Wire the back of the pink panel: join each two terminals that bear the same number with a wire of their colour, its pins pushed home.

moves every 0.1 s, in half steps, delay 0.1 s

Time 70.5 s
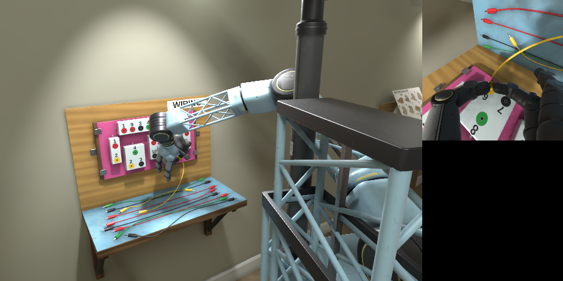C517 R465611542513569571430557457004t500483659i530594676m500511661r470594677e565531460

Rt500517488
R498502504m500475482
R498500504
R498500504
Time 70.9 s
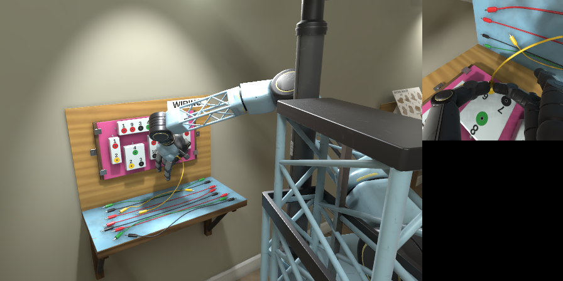C517 R465611543513569571430557457004t500483659i530594676m500510661r470594677e564532460

R499500506
R497502507
R496502508
R497502507
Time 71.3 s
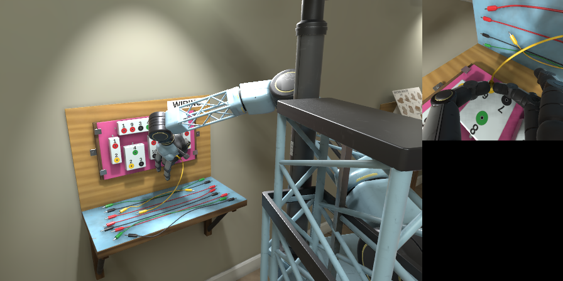C517 R464611544513569571430557457004t500483659i530594676m500510661r470594677e564532460

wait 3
Rt500513492m500481488
Rt500504498m500494497
Rt500499500m500501500
hold
Rt500499500
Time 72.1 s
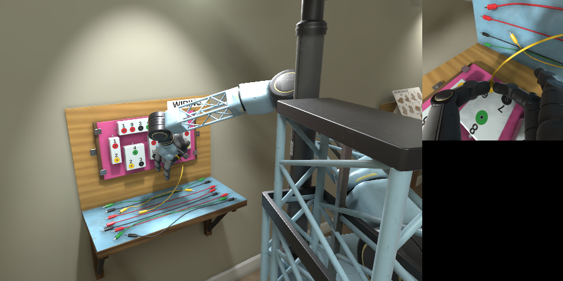C517 R464611544513569571430557457004t500483659i530594676m500510661r470594677e563532460

Rt500498500m500502500
Rt500496500m500504500
Rt500493500i500511494m500507500r500511494
Rt500496499i500520489r500517491
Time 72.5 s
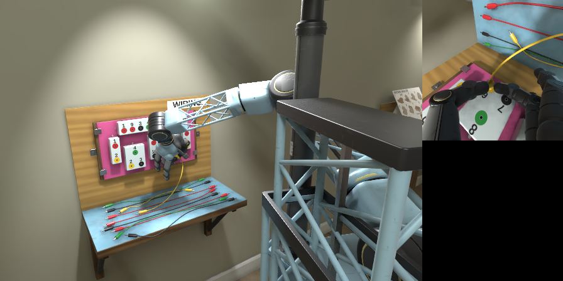C517 R464611544513569571430557457010t500480659i530595676m500513661r470595676e563532460

Rt500500499i500520488m500504499r500517490
Rt500502499i500515490r500516489
Ri500512491r500514489
Rr500511492
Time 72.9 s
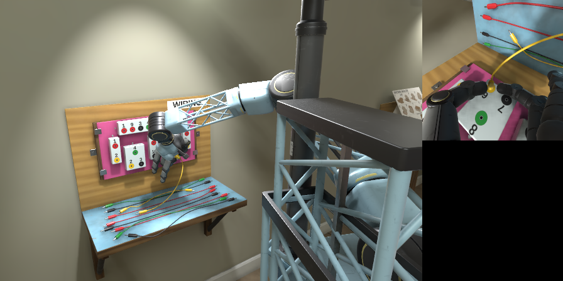C517 R464611544513569571430557457016t500478658i530617663m500518660r470615664e563532460

R508502497t500501500i500506495r500507495
R513504494
R519506489r500501499
R520506486
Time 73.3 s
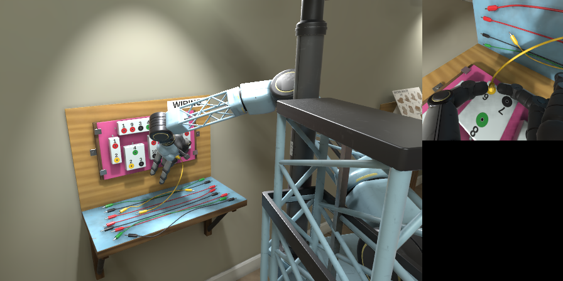C517 R465612544513569571430557457015t500479658i530624657m500518660r470624657e564532460

R517506489
R513506491e495506503
hold
R506502498
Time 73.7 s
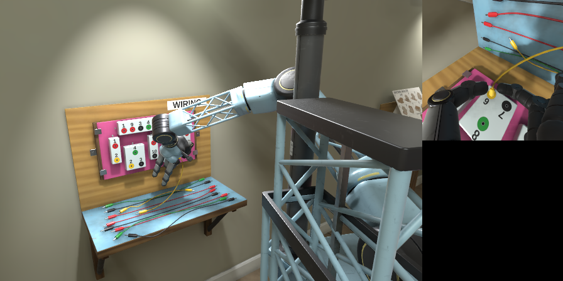C517 R468613542513569571430557457015t500480658i530624657m500518660r470625657e567530460

hold
hold
R500500500t500502500m500498500
R498500501t500505500m500495500
R499500503
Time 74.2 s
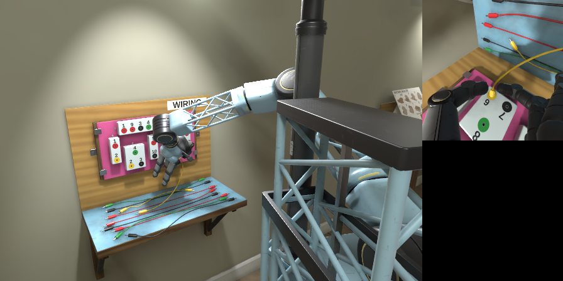C517 R468613542513569571430557457015t500480658i530624657m500518660r470625657e567531460

Rt500504500m500495500
R501502502t500504500m500495500
R501502504m500495500
R498502508t500504500m500495500
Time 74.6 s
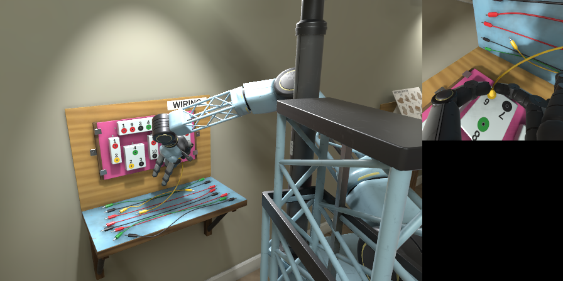C517 R467613542513569571430557457004t500485658i530624657m500512660r470625657e567531460

R498502511t500499500m500498500
R496504512t500505497i500497503m500491495r500497503
R497506514t500511493i500493506m500482489r500493506
R499504513t500516490i500493506m500475483r500493506
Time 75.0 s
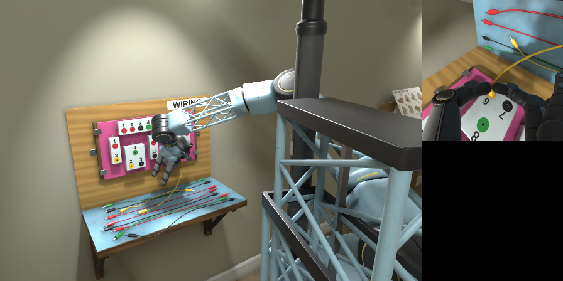C517 R467613543513569571430557457001t500485658i530624657m500510660r470625657e566532461

R497504514i500492506m500476484r500492506
Ri500492506r500492506
Ri500492506r500492506
Ri500492505r500492505
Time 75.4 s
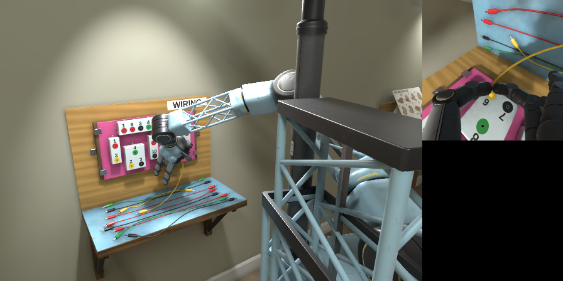C517 R467613544513569571430557457000t500487657i530615665m500510659r470615665e566532461

Ri500492505r500492505
R496502512i500492505r500492505
R491500511i500492505r500492505
R486500512i500493504
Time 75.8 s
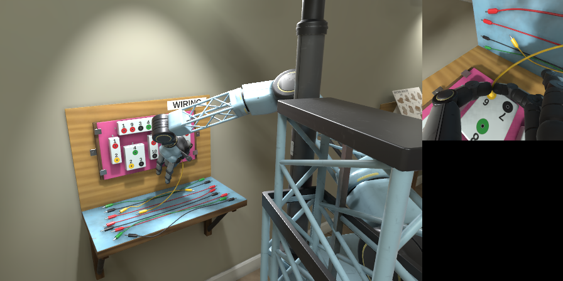C517 R467613544513569571430557457000t500487657i530605671m500510659r470605671e566532461

R485506513
R487510513
R491512516
R496512519
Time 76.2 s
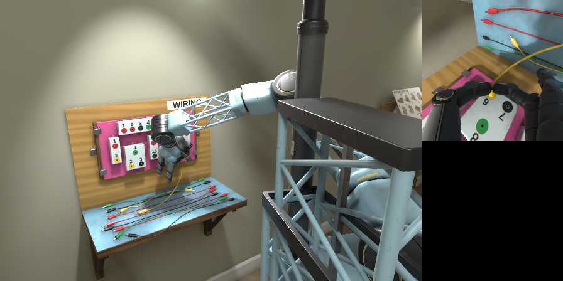C517 R467613544513569571430557457000t500486657i530599675m500509659r470600675e565532461

R500508522
R503504522
R502498521e483516504
R499494520e481516503
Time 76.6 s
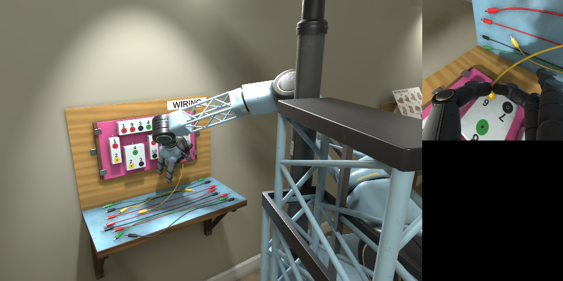C517 R467614544512569571430557457000t500486656i530599675m500510658r470600675e566532461

R495492518e475516502
R493492514
R493498512
R496502508
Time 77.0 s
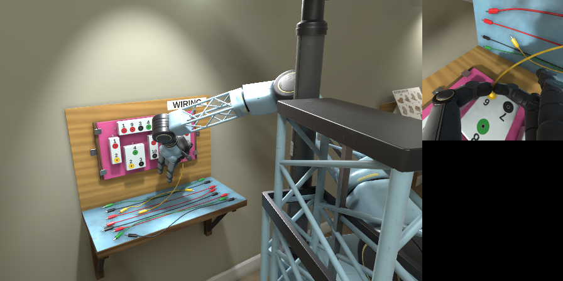C517 R467613544512569571430557457000t500487656i530599675m500510658r470600675e566532461

hold
R497504509
hold
hold
R498502508t500512493i500501499m500479487r500502498
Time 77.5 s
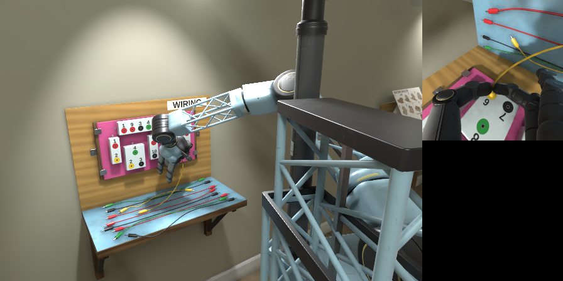C517 R467613544513569571430557457000t500487656i530599675m500510658r470600675e566532461

R499502506t500503497i500512493m500491494r500512493
R501502502t500493501i500521487m500505500r500520487
R502498496t500490502i500522485m500511502r500520486
R509490484t500490503i500515488m500512503r500513490
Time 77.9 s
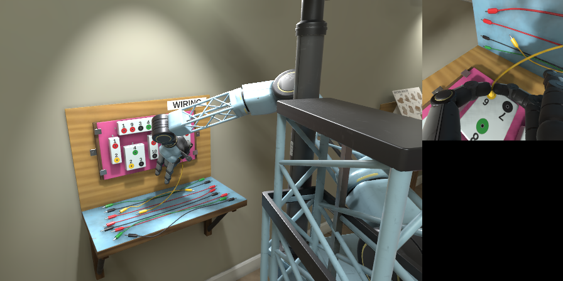C517 R467613544512569571430557457004t500484656i530614666m500512658r470614666e566532461

R514482471t500493502i500506495m500509502r500506495
R519474460500498500500t500497500i500504496m500503500r500504496e511476488
R521470452497494499500i500504496e520472487
R521468445494488502500t500501500e530466484
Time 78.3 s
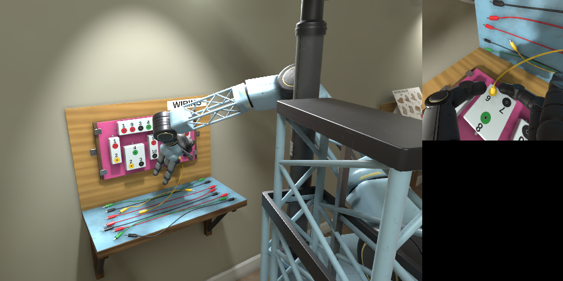C517 R469609538512569571431557456022t500476658i530622660m500522660r470622659e569528459

R517470440489484502500i500504496r500504496e536464482
R510478440485478503500i500503497r500503497e543472488
R501488441483472504500e544484494
R492496442482468505500
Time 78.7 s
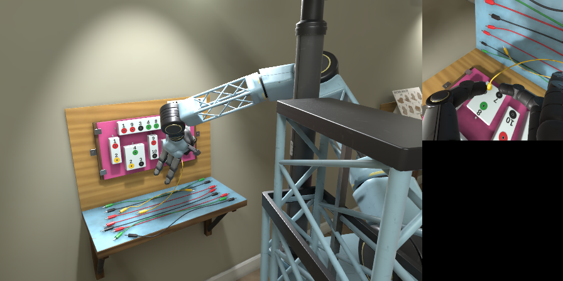C517 R471604526501574567436552443021t500477658i530621660m500522660r470621661e579520455

R485504442479466505500r500503497
R477510445479466505500i500503497
R474516448480466506500r500503497e522528521
R470522448480464506500r500503497e516540530
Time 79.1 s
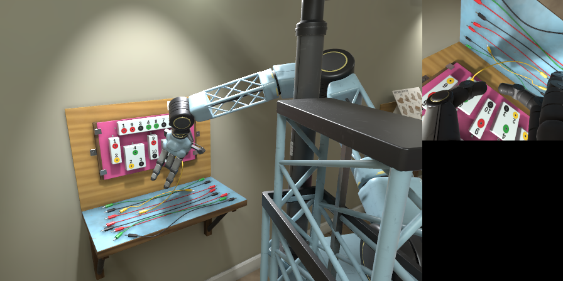C517 R467604514485582555450542424021t500477658i530620661m500522660r470619662e589519455

R466528450480464506500i500503497r500503497e509550535
R462532455479464505500r500506494
R463536460479466505500i500503497
R462536465480466506500i500506494
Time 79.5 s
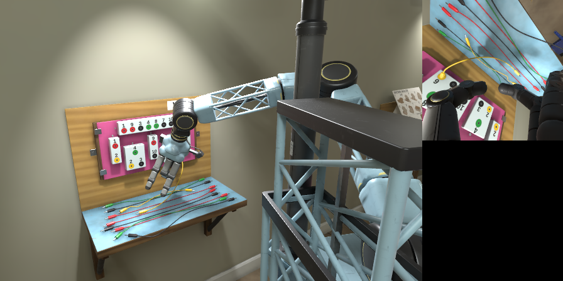C517 R459610504470588538470529409021t500477658i530618663m500522660r470618663e595527461

R463540470480466506500
R461540475480464506500e482588544
R462540480480466506500e476594543
R464540483480466506500
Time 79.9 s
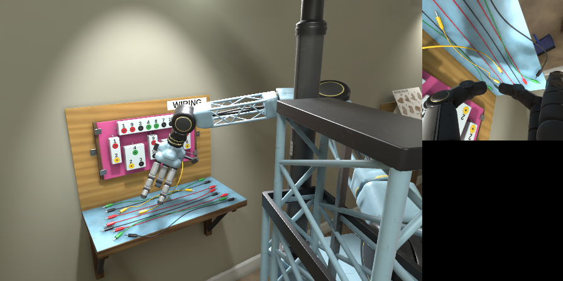C517 R451618497461590517492516401021t500477658i530619662m500522660r470619662e595541469

R463540489480466506500
R466536496480466506500
R468534503482466505500
R469530504482466505500
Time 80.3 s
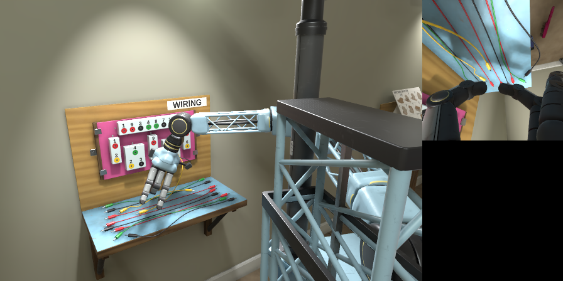C517 R443625495456590494516502401021t500477658i530619662m500522660r470619662e590559475

R470528509482466505500e433586512
R473522514482468505500e427580506
R474518515483470507500
R479514515486474505500
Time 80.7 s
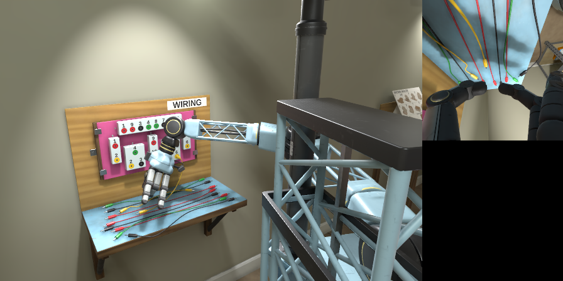C517 R437630497457586472539490408021t500477658i530619662m500522660r470619662e580576478

R483512514488478503500
R490506510492486503500
R495504506497492502500
R499502503498496501500i500503497
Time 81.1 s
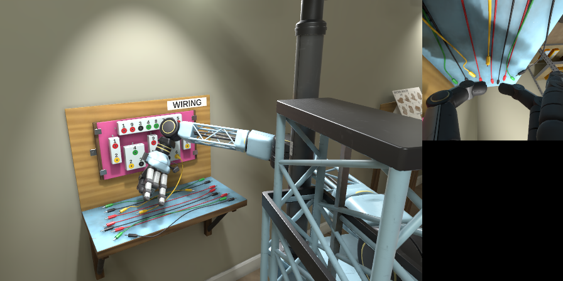C517 R434632499459582460551484416021t500477658i530619662m500521660r470619662e569584478

hold
Ri500503497
Ri500503497
R503502501
R502512499500502500500i500505496
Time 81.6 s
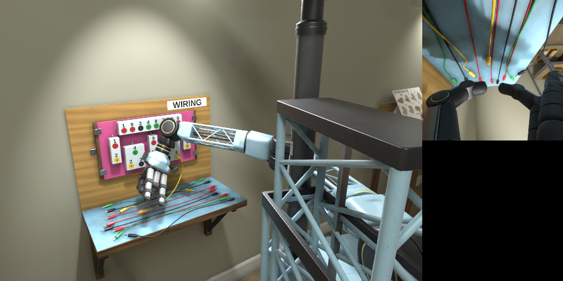C517 R433632499460582459553484416021t500477658i530616664m500522660r470619662e567585477

R501524497500504500500
R498544497500508500500
R498558494500512500500i500505496
R498562494501512502500i500504496e502532503
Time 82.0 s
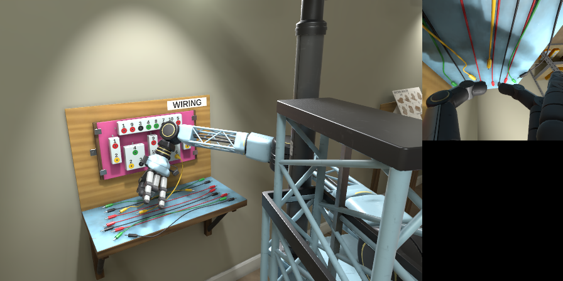C517 R433637499459582460550484415021t500477658i530620661m500521660r470619662e568586478

R499556496501510502500e501534502
R499544498i500504496
R501532497500502500500
R502520499
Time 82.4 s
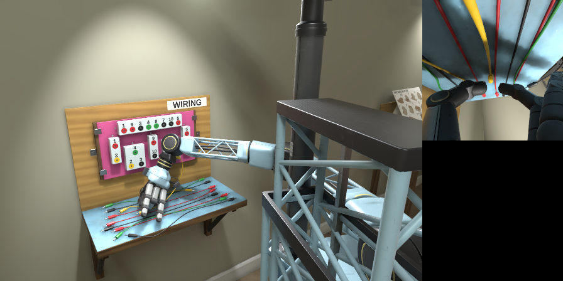C517 R432648498456582463544484412021t500477658i530620661m500521660r470619662e571592478

R503512501
R503506501
hold
hold
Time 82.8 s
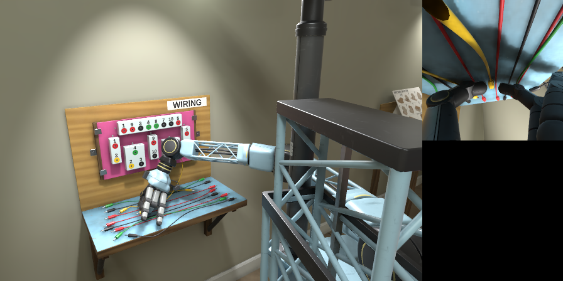C517 R432651498456582463544484412021t500477658i530621660m500521660r470619662e571594478

hold
R502504499
R502506499t500499500
R502508499
hold
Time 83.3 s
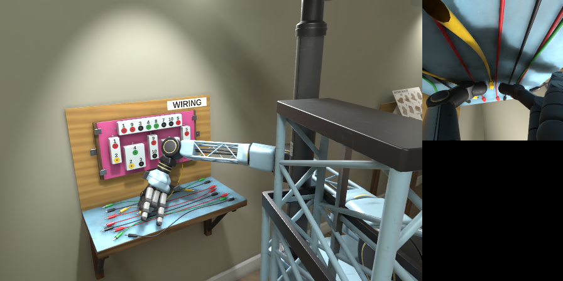C517 R432651498456582463544485412021t500477657i530621660m500522660r470619662e571594478

hold
R504506499t500500501i500503497m500498500
R506506501t500504501m500495500
hold
Rt500504501i500504496m500495500
Rt500503500m500495500
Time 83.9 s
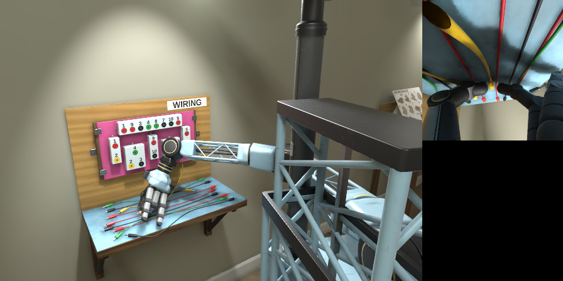C517 R432651498456582464544485412015t500480657i530620661m500518660r470619662e572594478

Rt500503500m500495500
R502502499t500503500m500495500
R502498499t500503501m500495500
R503490498t500504500m500495500
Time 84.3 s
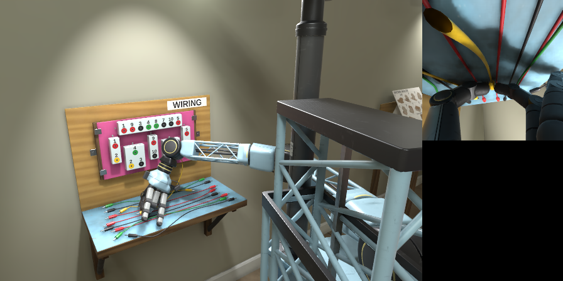C517 R432651498456582464544485412006t500483657i530620661m500512660r470619662e572594478

R504478499t500502499m500496498
R509466503t500504498i500502498m500493496r500503497
R512460504t500505497i500501499m500491495r500502499
R512466504i500499500m500491495r500501499e492488498
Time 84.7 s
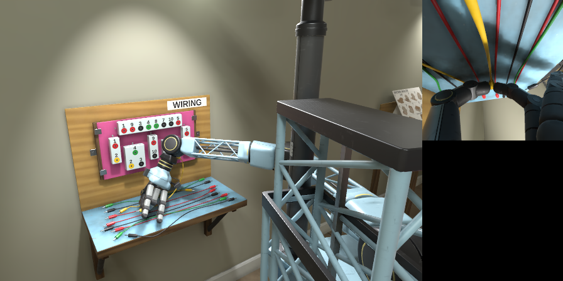C517 R433647498456582463544484412004t500483658i530619662m500511661r470619662e572591479

R508474502t500506497m500490495r500500499
Ri500501499m500489494r500498501
R503496501t500507496i500502498r500494504
Ri500503498m500488493r500494505
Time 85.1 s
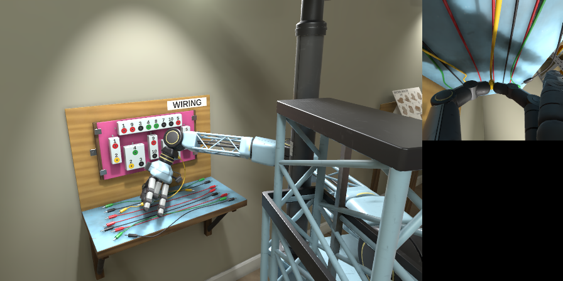C517 R435642499456582463544484412004t500483659i530614666m500511661r470618663e573589479

Rt500508495i500503498m500487492r500494505
Ri500503498r500494504
R498502497t500509495i500501499m500486492r500497502 B500500498
R494502492i500499500m500485491r500498501 B500500494
